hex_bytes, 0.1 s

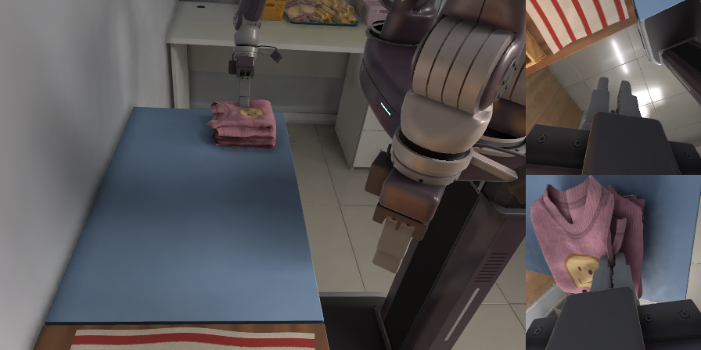R -14 543 1048, 1 88 -48, -2 48 87, 7. L 172 341 318, 0 100 0, 52 0 85, 15. Base. Camera 1391, 4 60 80, 100 -7 0

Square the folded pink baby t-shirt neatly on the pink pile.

7F280E7FF80380780DEF4800800800800800800D72800800800
